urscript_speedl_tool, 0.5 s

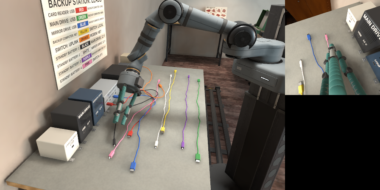R -91 470 706, -24 67 -70, -93 -37 -4, 26. Base. Camera 552, 1 45 89, 100 -1 0

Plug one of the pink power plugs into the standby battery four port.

speedl(in_tool([0.104, 0.022, 0.159, 0.22, 0.13, -0.22]), a=5)
rq_move(203)
set_base([0.000, 0.000, 0.000])
